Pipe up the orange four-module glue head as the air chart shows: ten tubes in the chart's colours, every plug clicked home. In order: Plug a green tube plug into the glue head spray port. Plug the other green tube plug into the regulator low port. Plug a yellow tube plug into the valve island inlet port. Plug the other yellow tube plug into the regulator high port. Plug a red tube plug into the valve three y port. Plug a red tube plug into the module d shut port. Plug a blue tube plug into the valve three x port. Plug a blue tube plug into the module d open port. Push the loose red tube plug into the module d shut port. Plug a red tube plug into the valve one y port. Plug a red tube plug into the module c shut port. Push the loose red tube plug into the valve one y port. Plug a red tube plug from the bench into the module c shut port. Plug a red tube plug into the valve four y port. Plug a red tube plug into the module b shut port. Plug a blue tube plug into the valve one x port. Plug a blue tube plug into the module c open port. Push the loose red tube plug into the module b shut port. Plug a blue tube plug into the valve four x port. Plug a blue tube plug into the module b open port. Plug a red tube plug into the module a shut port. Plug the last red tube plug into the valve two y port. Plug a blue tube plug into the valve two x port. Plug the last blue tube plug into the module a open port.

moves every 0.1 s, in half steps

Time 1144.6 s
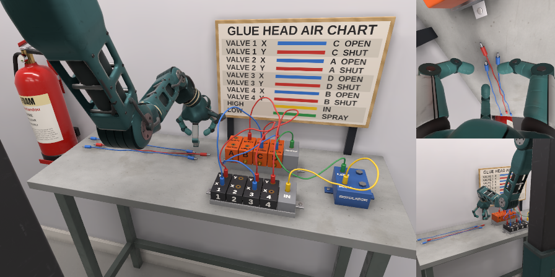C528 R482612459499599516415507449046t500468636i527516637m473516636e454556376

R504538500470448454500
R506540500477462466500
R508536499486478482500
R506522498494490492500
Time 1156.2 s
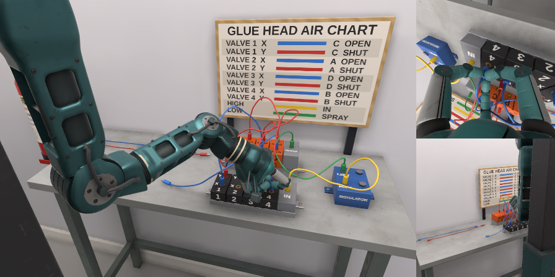C528 R532614397546583532424518562006t500486637i506503634m488507637e447563342

hold
R498506496496508512500
R498506496494514522500
R500506500489512524500
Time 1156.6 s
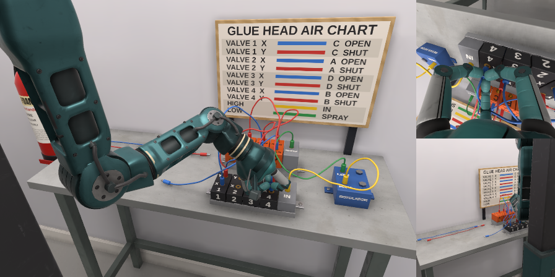C528 R532614396540588527426513566006t500486637i506503634m488507637e449563344

R500506500486504523500
R499504498486500523500
R497504497487500521500
R497504499490500513500
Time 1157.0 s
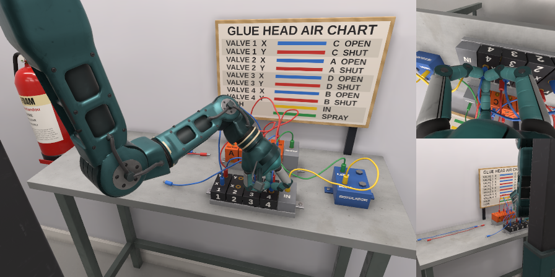C528 R532614396527594519425508566006t500486637i506503634m488507637e455562350

hold
hold
hold
R500500500500500500500
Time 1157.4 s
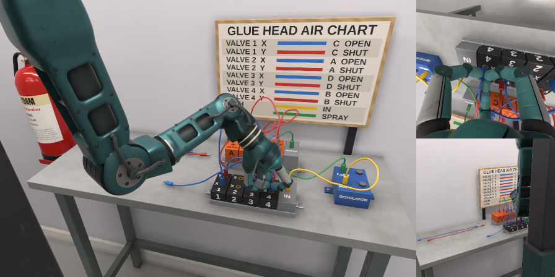C528 R532614396526595518425508566006t500486637i506503634m488507637e456562351

hold
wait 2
Rt500507496
Rt500505497i500500499m506497496
Rt500500498i505503501m501499498
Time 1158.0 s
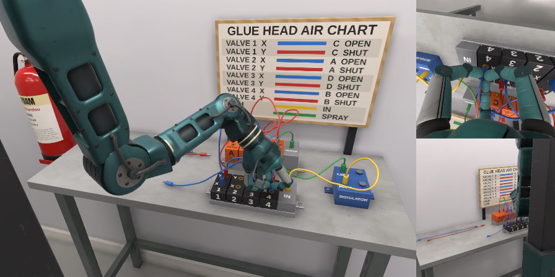C528 R532614396526595518425508566006t500486637i506503634m488507637e456562351

Rt500496499i510506502m497502499
Rt500495499i510506503m496502499
Rt500495500m496503500
Rt500498500m497502500
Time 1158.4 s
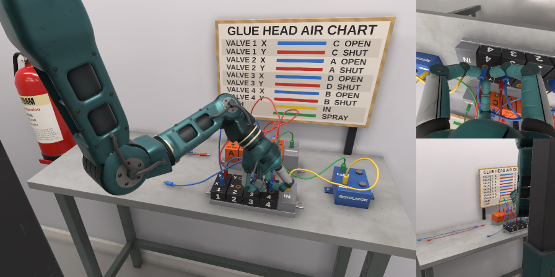C528 R532614396526595518425508566019t500481637i515509636m485509636e456562351

hold
Rm498501500
R503500501494490502500
R504502500489478505500
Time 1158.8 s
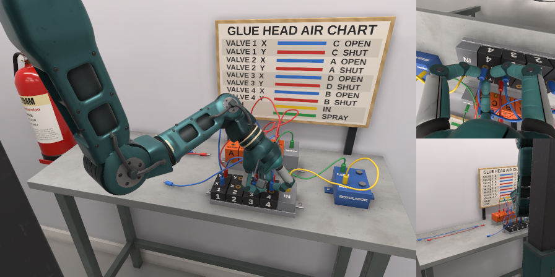C528 R532614396524596517422509562022t500481636i516509636m483510636e456562351

R505500502485472506500
R506498504485470506500m499500501
R506496504485470506500
R506498504485470506500m500500501
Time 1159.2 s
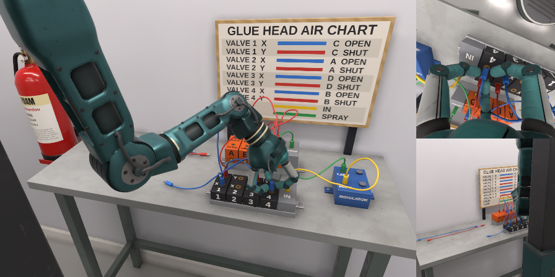C528 R533614396517598511410511543022t500481636i516509636m483510636e458562352

R503498503490478502500
hold
hold
Rt500502500i499499500m501499500
Rt500505500i496498500m504497500
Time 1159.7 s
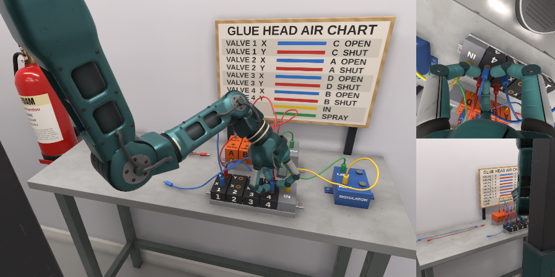C528 R533614396516598509407512536021t500481636i516509636m484509637e459562353

hold
Rt500505500i496498500m502499500
R500500500498500501500t500504500i496498500m499501500
Rt500499500i496498500
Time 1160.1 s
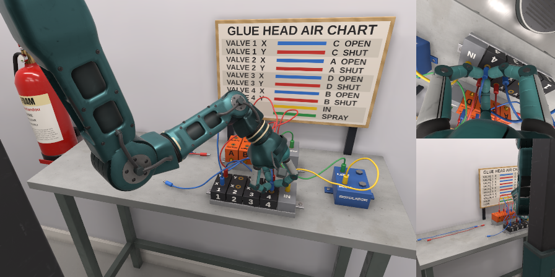C528 R533614397516598509407512536012t500487637i512507636m486508637e459562353

Ri496497500
Ri496497500
Ri496497500
Rt500502499i498499498m502499498
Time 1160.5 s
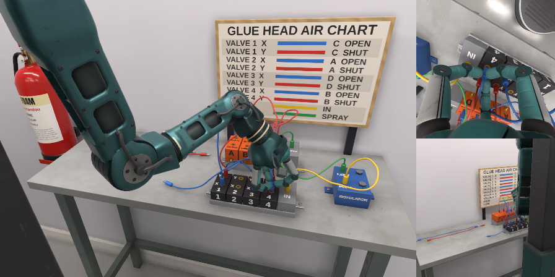C528 R533614396515598508407511536011t500485637i508505637m485508637e459562353

Rt500507496i492496493m509495494
Rt500512493i487492488m515491489
Rt500510494
R501504502t500509494
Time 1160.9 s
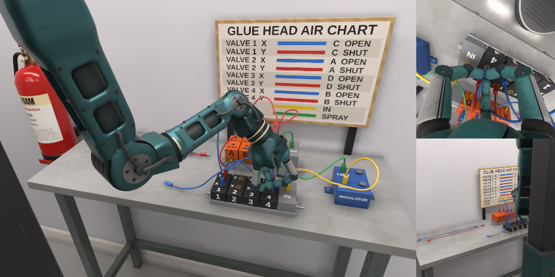C528 R533614396515598508407511536007t500488636i507504636m487508636e459562353

R501508502t500511493i485492487m515491489
R501512502t500512492i484491486m517490487
R501516502
R501520502
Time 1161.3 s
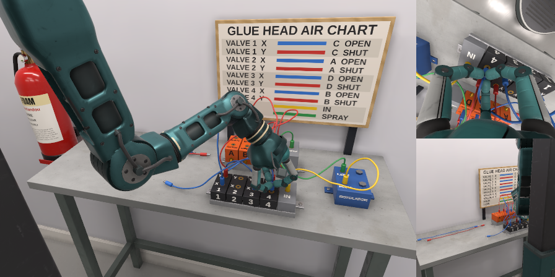C528 R533614396516598509407512536007t500488636i507504635m487508636e459562353

R501524502
R501526502
R501528502
R501528502
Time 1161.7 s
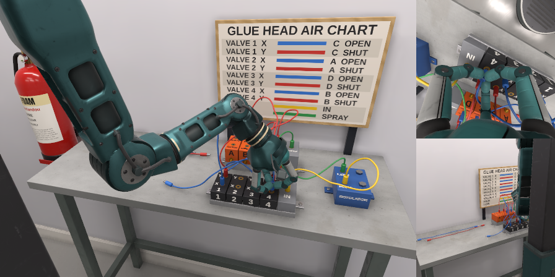C528 R533615396517598509408512536006t500488636i506503631m486508636e459562353

R501530502i486492492
R501530502
hold
R502526504
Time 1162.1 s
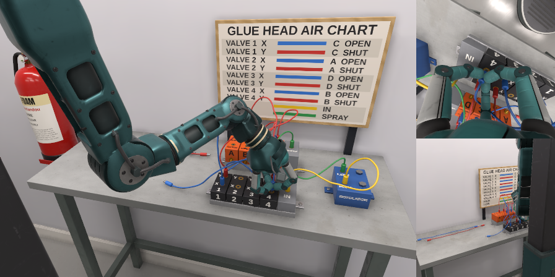C528 R533616396517598510408513536006t500488636i505503629m486508636e459562353

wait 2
R501520502t500512491i488493496
R500514500
R497510499
R496506495
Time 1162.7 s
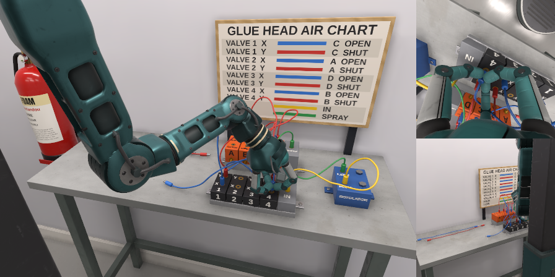C528 R533616396517598509408512536005t500487637i504502629m486508637e458562352

R496506495
hold
Rt500513490i488493494
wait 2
R499506498
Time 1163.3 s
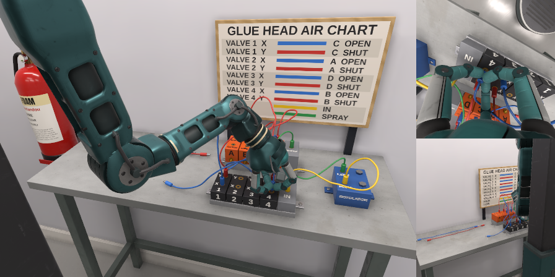C528 R532616396516598509407512536005t500487638i503502631m486508638e458562352

R499504498t500514489m519489484
Rt500511491i493496496m515491487
Rt500503496i503502502m507496494
Rt500496499i512507505m499500498
Rt500494499i514508506m497501499
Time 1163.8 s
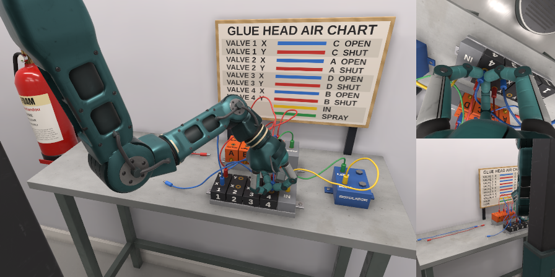C528 R532616396516598509407512536010t500485636i508505633m486508636e458562352

Rt500494500i512507505
Rt500496500i506503502m497502501
Rt500499500
Rm498501500
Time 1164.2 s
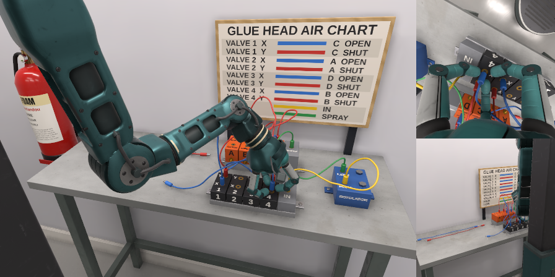C528 R532616395515598509407511536022t500480637i516510637m483510637e458562352

R501498502t500501500
R502494506
R505492507
R505492507
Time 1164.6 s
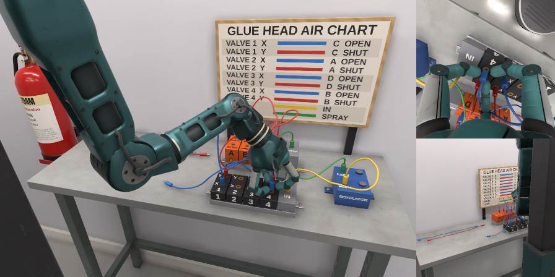C528 R533615396515598508407511536022t500481637i517510637m483510636e459562353

R505492507m501500500
R505492507
R504494505
R502498504
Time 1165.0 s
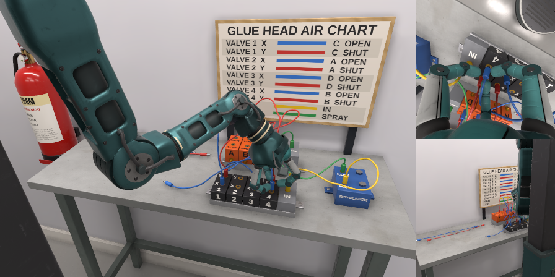C528 R534614397515598509407511536021t500481637i517510637m484509636e460562354

hold
Rm499501501
hold
hold
hold
hold
hold
Rm498501501
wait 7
R500500500498500505500
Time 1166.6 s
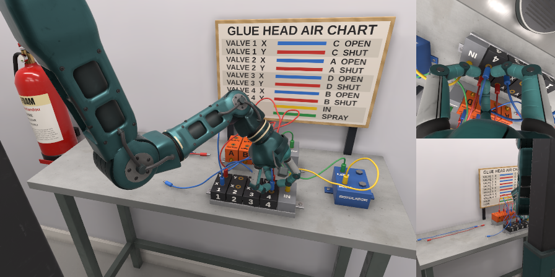C528 R534614397515598509407511536021t500481637i517510637m484509637e460562354

R499498498495500509500
R499498498494500511500
R500498500494500511500m499501500
hold
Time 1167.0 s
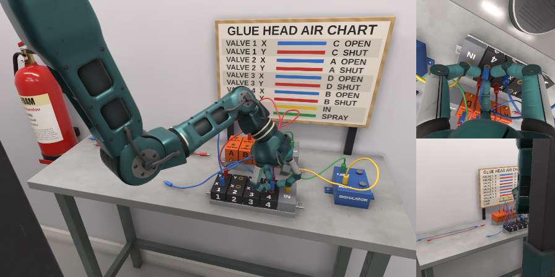C528 R533614397508600505407506536021t500481637i517510637m483510637e463561356

hold
hold
Rt500505500i495497500m504498500
hold
R500500500t500505500m504497500
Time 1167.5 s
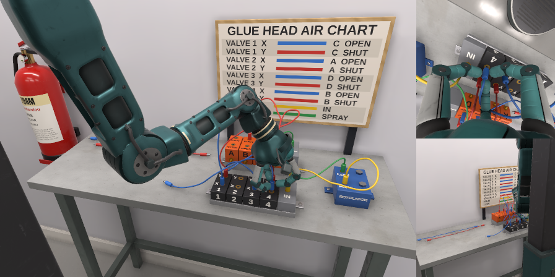C528 R533613397507600505407505536015t500485637i514508637m485509637e463561356

Rt500504500i495497500m499500500
Rt500504500i495497500
Rt500499500
Ri495497500
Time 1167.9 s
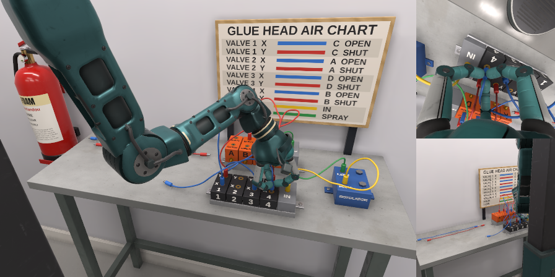C528 R533613397508600505407505536009t500488637i509505637m485509637e463561356

Rt500501499i499499499m501499499
Rt500507496i494496494m508496495
Rt500512493i488493489m514492490
Rt500511492i486492487m515491488
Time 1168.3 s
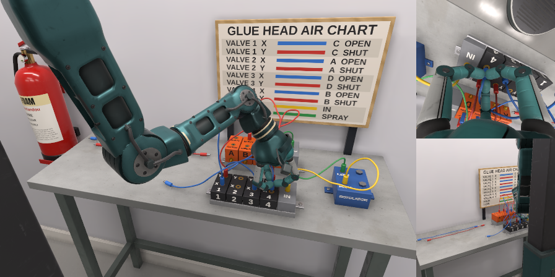C528 R533614396507600504407505536007t500489636i507504636m486508636e463561356

hold
Rt500511492
Rt500509494i488493490m512493492
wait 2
R497502499
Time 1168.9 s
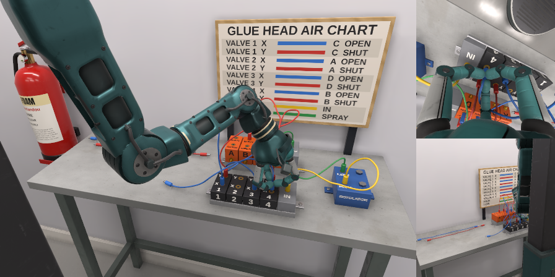C528 R533614396507600504407505536007t500489636i507504637m486508636e463561356

R496502495
R496504495
R497508497
R499510498t500510493i488493489m513492490
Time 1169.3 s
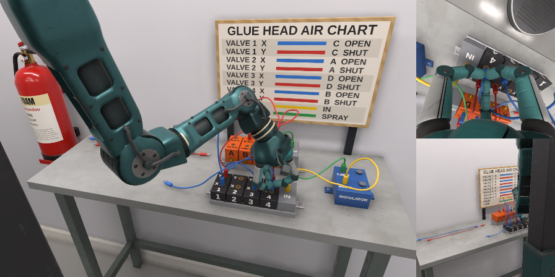C528 R533614396508600505407506536007t500489636i507504636m486508636e462561356

R499514498t500511493i486492488m515491489
R499518498t500512491i485491486m516491487
R497520499t500513491i484491486m517490487
R497524499
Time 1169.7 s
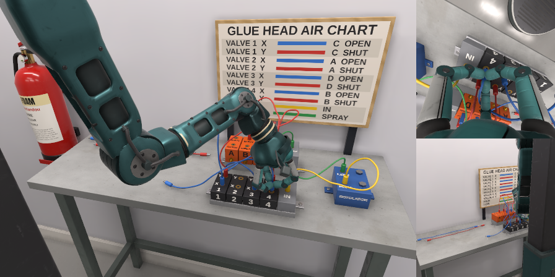C528 R533614396509599505407506536007t500489636i507504635m486508636e463561356

R497526499
R497528499
R497530499
R497532499i486492490
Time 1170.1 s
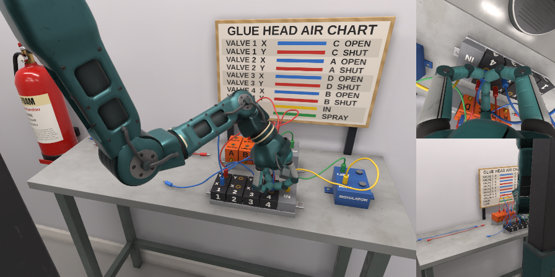C528 R533615396509599506407507535006t500489636i506503632m485509636e462561355

R497534499
hold
hold
hold
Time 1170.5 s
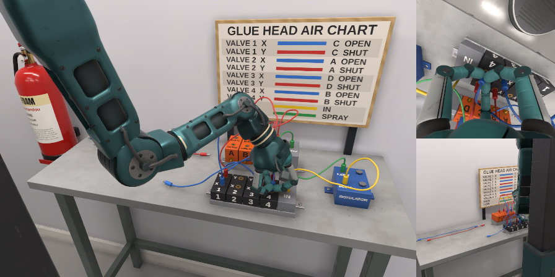C528 R533617396509599506407507536006t500489637i505503631m485509636e462561355

hold
hold
hold
hold
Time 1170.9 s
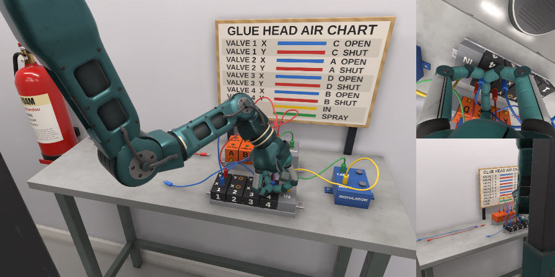C528 R533617395509599506407507536006t500489637i505503631m485509636e462561355

hold
hold
hold
R501510502
R501500502i487493492
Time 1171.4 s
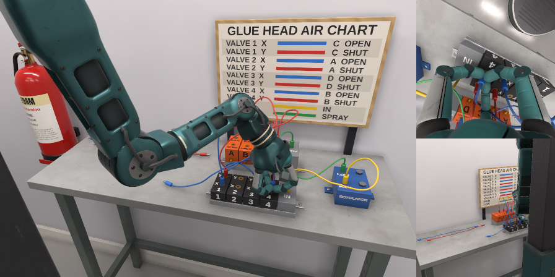C528 R533617395509599505407506536006t500489637i505503632m485508636e462561355

R501500502t500509492i492496495m514492490
R501500502t500501496i502501501m506496496
Rt500495499i509505504m501500500
Rt500495499i510506504m500500499
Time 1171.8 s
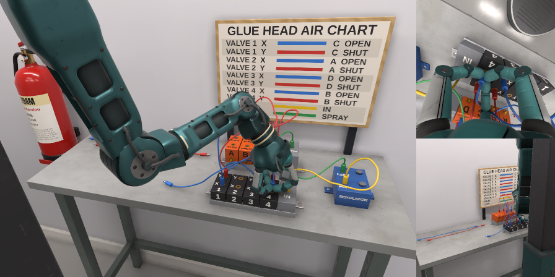C528 R532617396508600505407505536008t500487636i506504633m486508636e462561355

Rt500495500m499500500
hold
Rt500499500
hold
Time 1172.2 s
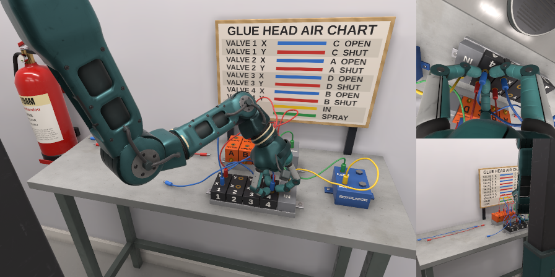C528 R533617396508600505407505536018t500482636i515509636m485509636e462561355

R500496500t500501500
R501492502
R502490504
R502492504
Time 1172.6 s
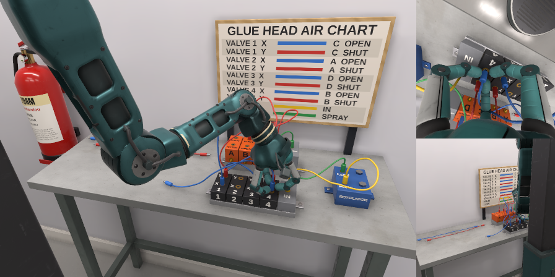C528 R533616396507600505407505536017t500483636i515509636m485509636e463561356

R503490503
R502490504
hold
R501498502
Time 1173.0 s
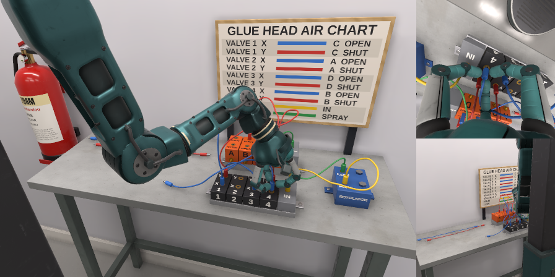C528 R533614396508600505407505536017t500483636i515509636m485508636e463561356

hold
hold
hold
R502500504
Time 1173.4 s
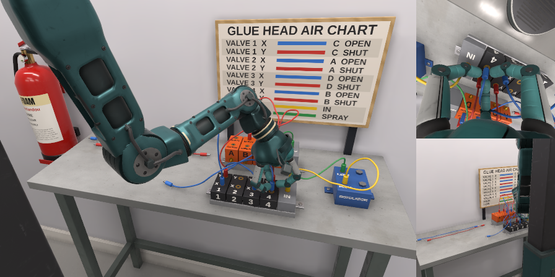C528 R533614396507600505407505536017t500483636i515509636m485508636e463561356

R503502507
hold
Rm500500501
hold
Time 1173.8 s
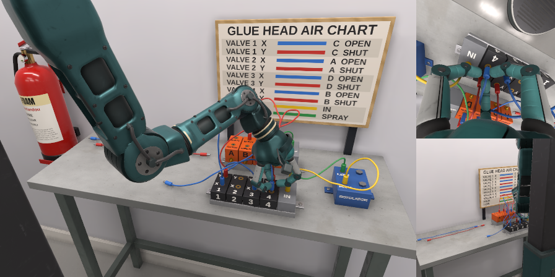C528 R534614397508600505407505536017t500483636i515509636m486508636e464560357

hold
Rt500505500i496497500m504498500
Rm505497500
Rm502499500
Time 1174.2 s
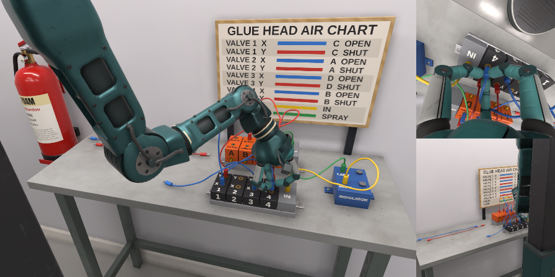C528 R534614397508600505407505536010t500487636i512507637m489506637e464560357

Rt500504500i500500499m499501499
R500500500t500502499i496498497m504498497
Rt500506495i490494492m511494492
Rt500510492i484491488m517490487
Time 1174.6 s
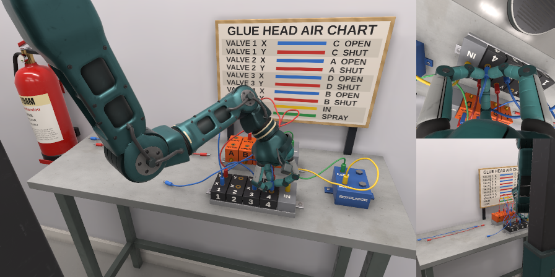C528 R533614397507600505407505536008t500489636i512507636m489506636e464560357

Rt500511491i483490486m518490485
Rt500509493i484491488m516491488
Rt500511492i483490486m517490486
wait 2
R502500499
